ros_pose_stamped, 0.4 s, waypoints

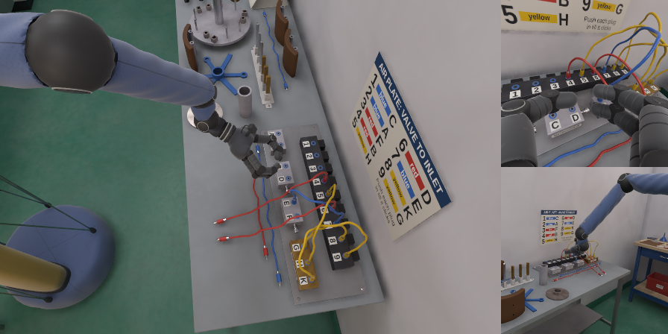R 237 -1142 154, -22 -87 -44, -98 19 11, 21, tips 0 -22 158, 15 21 160, -15 21 161. Base. Camera -251 -1130 1041, 46 8 -88, 13 -99 -1
pose: {position: {x: 0.2369, y: -1.1420, z: 0.1544}, orientation: {x: 0.564, y: -0.635, z: 0.297, w: 0.436}}
gripper: {position: 0.0205}
thumb: {thumb_x: 0.0000, thumb_y: -0.0221, thumb_z: 0.1584}
index: {index_x: 0.0152, index_y: 0.0211, index_z: 0.1599}
middle: {middle_x: -0.0152, middle_y: 0.0208, middle_z: 0.1606}
base: {forward: 0.0000, left: 0.0000, turn_left: 0.000}

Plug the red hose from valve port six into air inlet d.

pose: {position: {x: 0.1492, y: -1.0668, z: 0.1552}, orientation: {x: 0.668, y: -0.658, z: 0.142, w: 0.317}}
gripper: {position: 0.0204}
thumb: {thumb_x: 0.0000, thumb_y: -0.0226, thumb_z: 0.1587}
index: {index_x: 0.0152, index_y: 0.0209, index_z: 0.1598}
